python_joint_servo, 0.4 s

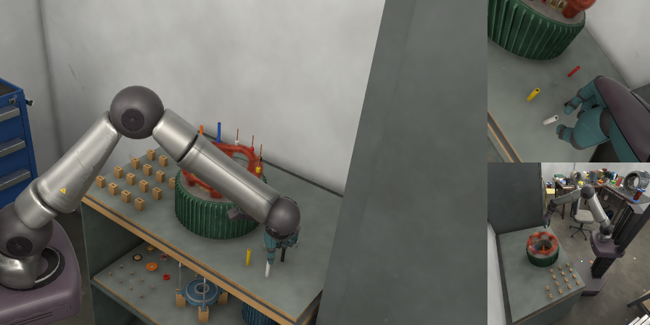R joints 17 42 -15 83 56 61 -109, 585 -142 90, 0 0 -100, 64 77 0, 9, tips 15 30 124, 15 64 125, 7 43 74, -10 40 66, -22 39 60. Torso joints 638. Base. Camera 18 -918 951, 43 72 -54, 88 -47 7
arm.servo_j([0.302, 0.737, -0.264, 1.450, 0.970, 1.070, -1.904])
arm.gripper.move(0.009)
arm.move_thumb(0.015, 0.030, 0.124)
arm.move_index(0.015, 0.064, 0.125)
arm.move_middle(0.007, 0.043, 0.074)
arm.move_ring(-0.010, 0.040, 0.066)
arm.move_little(-0.022, 0.039, 0.060)
torso.move(0.638)
base.move(0.000, 0.000, 0.000)

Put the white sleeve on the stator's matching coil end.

arm.servo_j([0.297, 0.770, -0.245, 1.474, 0.987, 1.019, -1.933])
arm.gripper.move(0.004)
arm.move_thumb(0.014, 0.035, 0.124)
arm.move_index(0.015, 0.060, 0.125)
arm.move_little(-0.021, 0.039, 0.059)
